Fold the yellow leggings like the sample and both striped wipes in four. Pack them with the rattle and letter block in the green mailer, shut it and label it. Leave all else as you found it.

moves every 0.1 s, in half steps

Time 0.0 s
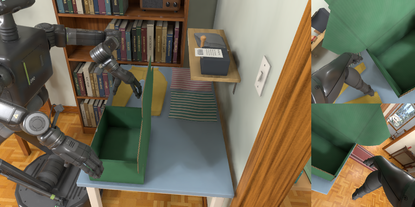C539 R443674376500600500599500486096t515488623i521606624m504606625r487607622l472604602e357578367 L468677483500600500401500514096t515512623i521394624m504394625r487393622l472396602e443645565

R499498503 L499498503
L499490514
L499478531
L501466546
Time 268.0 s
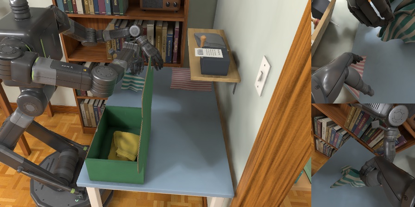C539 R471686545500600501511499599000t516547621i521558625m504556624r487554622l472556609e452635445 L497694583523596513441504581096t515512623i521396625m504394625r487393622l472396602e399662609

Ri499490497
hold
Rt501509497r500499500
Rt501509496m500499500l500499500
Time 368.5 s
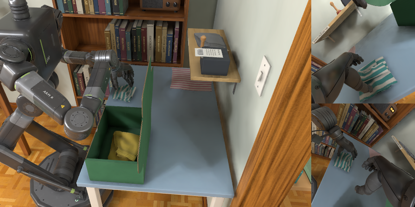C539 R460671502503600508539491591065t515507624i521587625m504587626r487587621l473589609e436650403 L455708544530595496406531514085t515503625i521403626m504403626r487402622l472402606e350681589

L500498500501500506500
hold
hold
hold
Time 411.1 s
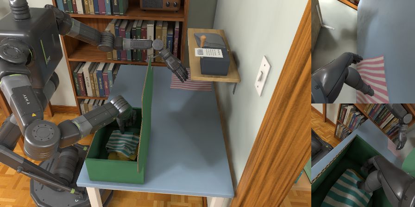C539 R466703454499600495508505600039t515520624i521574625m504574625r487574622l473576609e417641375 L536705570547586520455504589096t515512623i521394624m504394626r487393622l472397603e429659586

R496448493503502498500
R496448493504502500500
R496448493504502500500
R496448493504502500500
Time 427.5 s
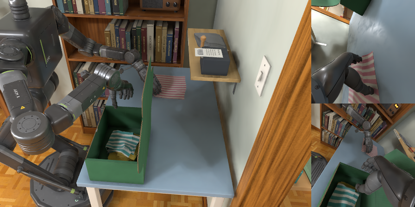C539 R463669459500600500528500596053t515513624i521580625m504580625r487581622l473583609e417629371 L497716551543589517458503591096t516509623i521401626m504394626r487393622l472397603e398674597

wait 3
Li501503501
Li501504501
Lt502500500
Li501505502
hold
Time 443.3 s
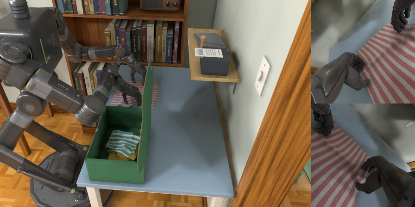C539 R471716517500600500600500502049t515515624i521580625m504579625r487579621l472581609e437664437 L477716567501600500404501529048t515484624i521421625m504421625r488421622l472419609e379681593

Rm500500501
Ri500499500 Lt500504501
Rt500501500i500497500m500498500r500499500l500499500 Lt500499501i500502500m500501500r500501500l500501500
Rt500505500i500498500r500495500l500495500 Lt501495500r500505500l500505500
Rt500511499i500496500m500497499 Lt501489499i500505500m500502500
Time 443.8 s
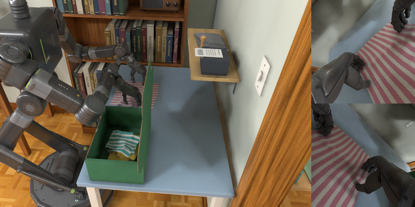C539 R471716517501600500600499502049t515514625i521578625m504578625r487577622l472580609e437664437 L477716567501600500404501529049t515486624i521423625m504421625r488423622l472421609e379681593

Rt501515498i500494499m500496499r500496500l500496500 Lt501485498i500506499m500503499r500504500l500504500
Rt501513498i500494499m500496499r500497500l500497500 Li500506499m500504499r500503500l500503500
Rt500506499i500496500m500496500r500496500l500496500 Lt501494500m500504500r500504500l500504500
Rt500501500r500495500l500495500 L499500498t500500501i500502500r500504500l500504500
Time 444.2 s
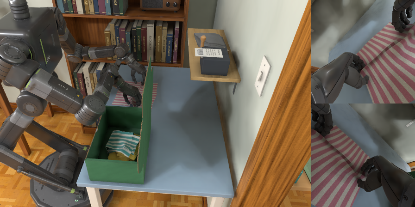C539 R470716517500600500600500502031t516527623i521572624m504574624r487573622l472575609e437664437 L477716567501600500404501529032t515473623i521428625m504425624r488427622l472425609e379682593

Rt500498501 Lt500502501m500502501r500504500l500503500
Rt500497501i500501500r500500501l501500500 Lt500504500i500499500m500501500r500500499l501500500
Rt499493501i500503500m500502500r500505500l500505500 Lt500507501i500497501m500499501r500496500l500496500
Rt499491501i500504501m500503501r500507500l500507500 Lt500508501i500495501m500497500r500493500l500493500
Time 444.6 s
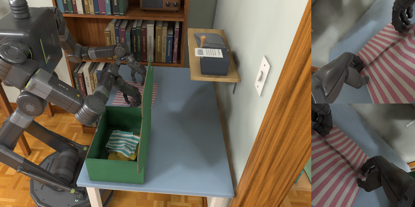C539 R471716517501600500600499502031t516526623i521572625m504573625r487571622l473573610e437664437 L477716567501600500404501529033t515475623i521428625m504427625r488429621l473427609e379682593

Rt499491501i500504501 Lt500508501
Rt500492501m500502501 Lt500507501
Rt500494501i500502500 Lt500506501
Rt500495500m500502500 Lt500505500
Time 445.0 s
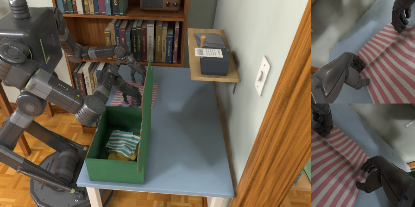C539 R471716517501600500600499502042t515518624i521576626m504575625r487576622l472578610e437664437 L477716567501600500404501529042t515481625i521425626m504424625r488424622l472422609e379681593

Lt501505500
Rm500502500
Rt500501500i500498500m500499500r500499500l500499500 Lt501500500i500501500m500502500r500501500l500502500
Rt501505500i500497500r500494500l500494500 Lt501495500i500503500m500501500r500506500l500506500
Rt501510499i500495499m500498500 Lt501490499i500505499m500502500
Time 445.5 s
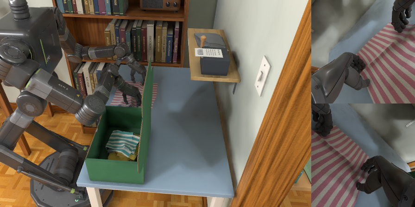C539 R471716517501600500600499502043t515517624i521575626m504575625r487574622l472576610e437664437 L477716567501600500404501529043t515483624i521426626m504425625r488426622l472424609e379681593

Rt501514498i500493499m500497499 Lt501485498i500507499m500502500
Rt501512498i500494499m500496499r500497500l500498500 Li500506499m500503500r500502500l500503500
Rt500505500r500497500l500497500 Lt500495500m500503500r500503500l500503500
Rt500500501m500498501r500497500l500496500 Lt500501501m500503500r500504500l500504500
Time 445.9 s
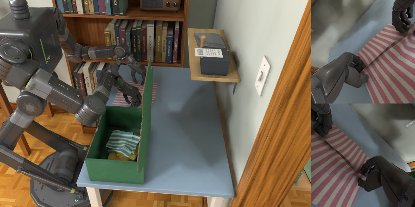C539 R471716517501600500600499502025t516530623i521568625m504572624r487569622l472571610e437664437 L477716567501600500404501529024t516469623i521433624m504428625r488431622l472429609e379682593

Rt499498501i500499500m500498501r500497500
Rt499496501i500501501m500499501r500500499l501500500 Lt500504500i500499500r500501500l501500500
Rt499493501i500503501m500501500r500504500l500504500 Lt499507501i500496501m500499501r500496500l500496500
Rt499492501i500504500m500502500r500507500l500506500 Lt499508501i500495501r500493500l500494500
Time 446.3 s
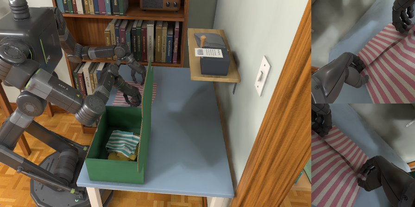C539 R471716517501600500600499502027t515528624i521568625m504570625r487568621l473570610e437664437 L477716567501600500404501529027t515472623i521432625m504429625r488433622l473430609e379682593

Rt500493501i500504500m500502500l500505500 Lt500507501m500498500l500495500
Rt500493501i500504501m500502501 Lt500506501i500498500m500498500
Ri500502501 Lt500506501
Rt500494501
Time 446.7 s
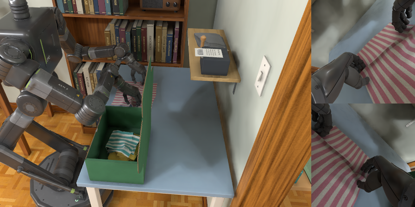C539 R471716517501600500600499502035t515522624i521573626m504572625r487573622l473575610e437664437 L477716567501600500404501529035t515478624i521428625m504427625r488427622l473425609e379682593

Rm500501500
Rt500496500i500500499 Lt500504500
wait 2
Lt500503501
Rt500502500m500499500r500495500l500496500 Lt500501500r500502500l500501500
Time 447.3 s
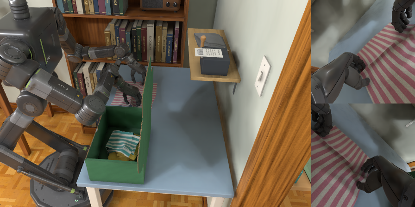C539 R471716517500600500600500502038t515520624i521572625m504573625r487573622l473575610e437664437 L477716567501600500404501529037t515480624i521428625m504427625r488427622l473425609e379681593

Rt501508499i500497500m500498500l500495500 Lt501495500i500502500m500501500r500506500l500505500
Rt501513498i500495500m500497500 Lt501490498i500505499m500503499
Rt501513497i500495499m500497499r500498500 Lt501487498i500506499l500504500
Rt500509498i500495499m500496499r500497500l500498500 Lt501489498i500506499m500504500r500502500l500503500
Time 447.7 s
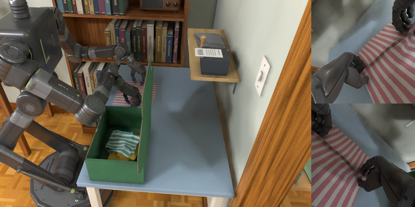C539 R470716517501600500600499502023t516531622i521568625m504570625r487568622l473570610e437664437 L476716567501600500404501529026t516472623i521432624m504429624r488433622l472430609e379682593

Rt500502500i500497500m500497500r500497500l500497500 Lt500495499r500502500l500503500
Rt500497502i500500501m500499501 Lt500500501i500502500r500503500l500503500
Ri500500501m500499501r500498500l500497500 Lt500502501i500500501r500502500
Rr500497500l500497500 Lt499505501i500497501r500499500l500498500
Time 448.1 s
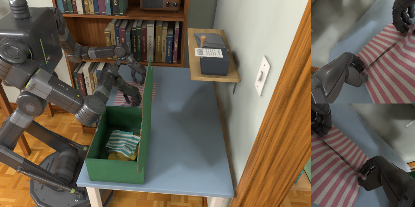C539 R471716517501600500600499502021t516531623i521566625m504568625r487565621l472567610e437664437 L477716567501600500404501529019t516468623i521435624m504432625r488435622l472434609e379682593

Rm500498500r500497500 Lt499507502i500496501m500499501r500495500l500495500
Rt499498501r500497500l500498500 Lt499507502i500495501r500495500l500495500
Rr500499500 Li501497500m500500501r500498500l500498500
Rt499496500i500501500m500501500r500503500l500502500 Lt500505501
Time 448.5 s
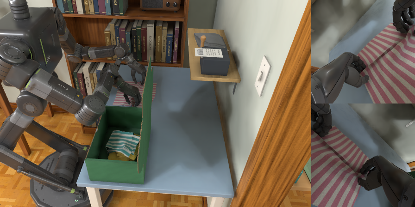C539 R471716517501600500600499502020t516531624i521566625m504566625r487562622l472564610e437664437 L477716567501600500404501529026t515472624i521431625m504431625r488431622l472429609e379682593

Rt499495500i500502500r500506500l500506500 Li500501500
Rt499495501m500502501r500506500l500506500 Lt500504500
Ri500500501m500500501r500502500l500503500 Lt500499500i500499500m500501500r500503500l500503500
Rt500501500i500499500r500496500l500496500 Lt500494499i500501499m500502499r500505500l500506500
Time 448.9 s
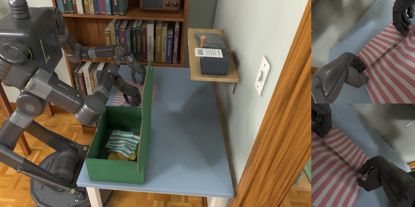C539 R470716517501600500600499502024t515528624i521567625m504567625r487568622l472570610e437664437 L477716567501600500404501529027t515474624i521432625m504432626r488432622l472430609e379681593

Rt501507498i500496499m500498499r500494500l500494500 Lt501489498i500503499m500503499
Rt501509498i500495499m500498499 Lt501487497i500505499m500504499
Rt500505500i500498500 Lr500501500
Rt500500501 Lt500497499r500502500l500501500
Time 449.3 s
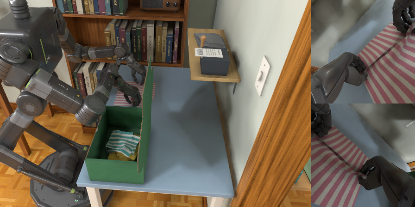C539 R471716517501600500600499502014t516535622i521563625m504565624r487562622l472564610e437664437 L477716567501600500404501529011t516461622i521436624m504436624r488436622l472435609e379682593

Rt500503499i500498499m500498500r500499500l500499500 Lt499511503i500499501m499499501r500498500l500497500
Rt500502500i500498500r500498500l500498500
Rt500499500i500499500 Li500499501
Rt499497501i500500501m500500501 Lm500498501
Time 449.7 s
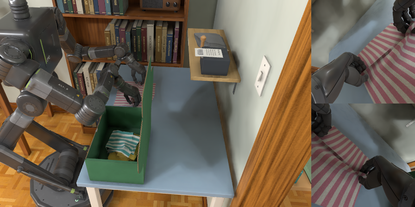C539 R470716517501600500600499502011t516537623i521562624m504563624r487561622l472562610e437664437 L477716567501600500404501529018t515468624i521435625m504435625r488435622l472432609e379682593

Rt500499500i500499500m500499500r500499500l500499500 Lt500501500i500499500m500499500r500503500l500503500
Rr500499500 Lt501495499i500502500m500501500r500505500l500506500
Rt500499500l500499500 Lt501491498i500504499m500503499
Rt500498501i500501501m500500501r500499500 Lt501489497i500506499
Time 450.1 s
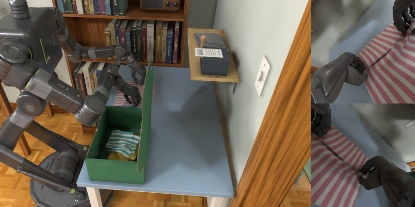C539 R471716517501600500600499502012t516535623i521561625m504562624r487559621l472561610e437664437 L477716567501600500404501529011t516463623i521437625m504437624r488439622l472438609e379682593

Lr500501500
Rt500498501i500501500 Lt499509502i500498501m500499501r500497500l500496500
Rt500503500i500498500m500499500r500499500l500499500 Lt499508503i500497501r500500499l500499500
Lt500502501i499500500m500500501r500502500l500502500
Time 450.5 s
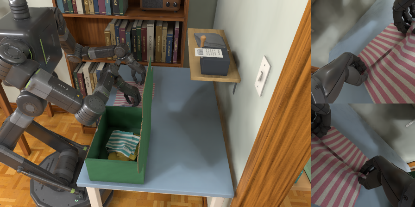C539 R470716517501600500600499502011t516535624i521561625m504562625r488558622l472560610e437664437 L477716567501600500404501529013t515465624i521438625m504437625r488438621l472436609e379682593

Rr500499500l500499500 Lt500504501i500499501r500499500l501500500
Rt500501500m500499500r500498500l500498500
Rt500499500 Lt499506502l500498500
hold
Lt500499500i500501500r500504500l500504500
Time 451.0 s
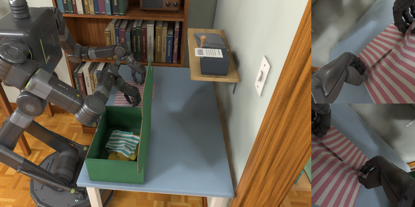C539 R471716517501600500600499502009t516537623i521560625m504561625r488556622l472558610e437664437 L477716567501600500404501529015t515467624i521438626m504437625r488437621l473436609e379681593

Rt499498501i500501500r500502500l500502500 Lt500494498i500505498m500502499r500507500l500506500
Rt499497501r500505500l500504500 Lt501490497i499507498m500503499l500506500
Rr500505500l500505500 Lt501493498i500505499
Rt500499500r500499500l500499500 Lt501493498i500503499m500502500
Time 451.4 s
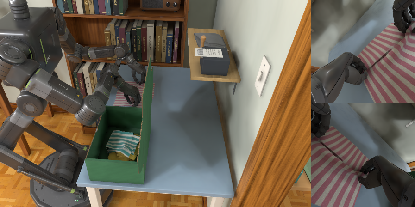C539 R471716517501600500600499502009t515536624i521560625m504561625r488560621l472562610e437664437 L477716567501600500404501529003t516460622i521444624m504440624r488444622l472442609e379682593

Rt500504499i500498500m500499500r500496500l500496500 Li500503499m500502500r500501500
Rt501509497i500495498m500498499 Lt500495498
Rt501510497i499494498
Li500504499m500502500r500501500l500501500
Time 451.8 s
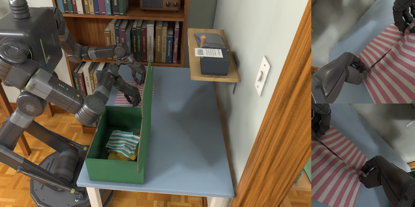C539 R470716517501600500600499502002t516541622i521557624m504560624r488556621l472558610e437664437 L477716567501600500404501529001t516458622i521443624m504441624r488445622l472443609e379682593

Rm500499500 Lt500496499
hold
Rm500498500 Lt500495499
Rr500499500 Li499504499r500501500l500501500
Lt500494498m500502499
Rt500505499 Li500505498
Lr500501500
Rl501499500
Rt500505498i500496499m500498499r500499500
Lm500502500
hold
R501500497m500498500
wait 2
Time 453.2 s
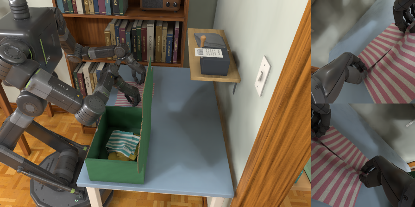C539 R470716517501600500600499502000t516543622i520557624m504558624r488554621l473557610e437664437 L477716567501600500404501529000t517458622i521443624m504442624r488447622l472444609e379682593

R501496497l500499500 L499496498
R499490498 L499490498
R500486500 L501486497
R501484502t500506498m500498499 L501484497
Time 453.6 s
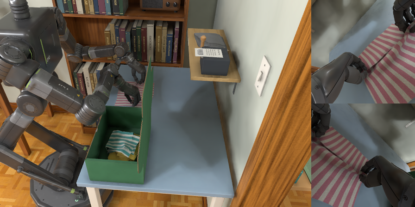C539 R470715517500600500600500502000t516543622i520557624m504558625r488554621l473556610e437664437 L477715567501600500404501529000t517458622i521443624m504443625r488447622l472444609e379681593

R500482500 L500482496
R500480500i500495499 L498480497
R499478498 L499478498
R499478498 L499478498
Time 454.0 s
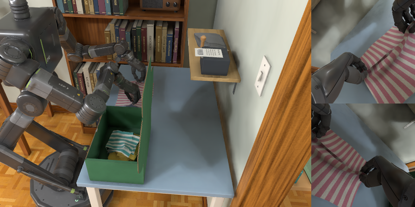C539 R471712517500600500600500502000t516543622i521557625m504558624r488554621l473556610e438663437 L476712567501600500404501529000t517458622i521443624m504443625r488447622l472444609e380681594

R499478498r500499500 L499478498
R499480498 L499480498
R499480498e509488500 L499480498
R499482498501500502500 L499480498
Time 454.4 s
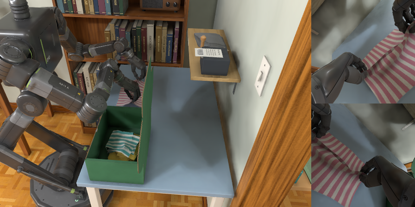C539 R470707517500600500600500502000t516543622i521557625m504558624r488554621l473556610e439661437 L476707567501600500404501529000t517458622i521443624m504443625r488447622l472444609e381680595

R499486498 L499486498
hold
hold
hold
R499488498 L497486499
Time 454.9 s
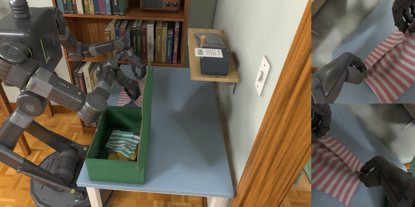C539 R470706517500600500600500502000t516543622i521557625m504558624r488554621l473556610e439660437 L476706567501600500404501529000t517458622i521443624m504443625r488447622l472444609e381680595

R497478499 L497476499e504500500
R497470499 L497470499
R495470499 L496470498
R495470499 L495470499
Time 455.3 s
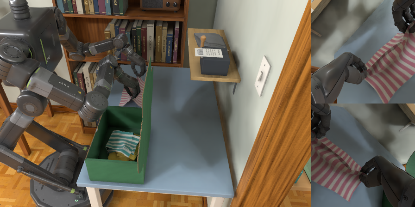C539 R470702517500600500600500502000t516543622i521557625m504558624r488554621l473556610e440659437 L476702567501600500404501529000t517458622i521443624m504443625r488447622l472444609e383679595

R496470498 L495470499
R497470499 L496470498
R497470499 L497470499
R496472500 L497470499
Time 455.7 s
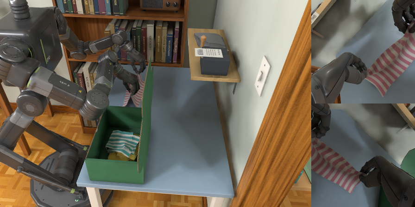C539 R469697517500600500600500502000t516543622i521557625m504558624r488554621l473556610e441657437 L475697567501600500404501529000t517458622i521443624m504443625r488447622l472444609e384678597

R496470500 L495470499
R496470498 L495470499
R496470498 L496470498
R496470498e509484504 L497468499
